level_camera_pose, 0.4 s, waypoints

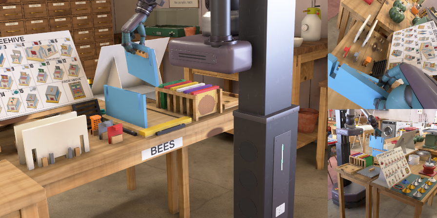R -116 212 1564, 9 99 8, -87 12 -47, 17, tips 15 30 124, 23 62 125, 6 62 125, -10 43 56, -22 42 51. Base. Camera 501, -1 28 96, 100 5 0
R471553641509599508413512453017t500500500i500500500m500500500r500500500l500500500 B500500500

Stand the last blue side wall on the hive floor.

R482573650517598510426519435002t502526490i498486495m500488495l501500500
